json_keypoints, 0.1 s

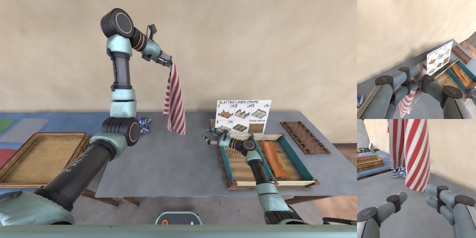R 561 -177 230, 56 79 -25, 82 -57 0, 30, tips 0 -24 146, 12 23 147, -12 23 146. L 688 45 621, 51 -57 -65, -61 -77 20, 0, tips 0 4 145, 12 -2 146, -12 0 146. Base. Head 0 48. Camera 131 0 852, 67 0 -74, 0 -100 0
{"right": {"points": [494.4, -272.2, 260.3, 540.6, -162.7, 229.9, 581.6, -191.5, 230.0], "thumb": [0.0, -24.1, 145.7], "index": [11.5, 22.8, 146.9], "middle": [-11.5, 23.4, 146.2]}, "left": {"points": [626.6, 113.7, 698.5, 681.5, 37.6, 623.0, 693.6, 53.0, 619.0], "thumb": [0.0, 4.5, 145.0], "index": [11.5, -1.5, 146.0], "middle": [-11.5, 0.4, 146.1]}, "base": [0.0, 0.0, 0.000], "head": [-0.001, 0.838]}

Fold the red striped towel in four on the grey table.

{"right": {"points": [494.1, -272.2, 260.4, 540.3, -162.7, 230.1, 581.3, -191.5, 230.2], "thumb": [0.0, -24.0, 145.7], "index": [11.5, 23.3, 147.0], "middle": [-11.5, 23.7, 146.8]}, "left": {"points": [627.7, 112.8, 699.0, 682.0, 36.3, 623.5, 693.8, 52.3, 618.7], "thumb": [0.0, -23.8, 125.5], "index": [11.5, 21.2, 132.3], "middle": [-11.5, 22.4, 132.0]}, "base": [0.1, 0.0, 0.000]}
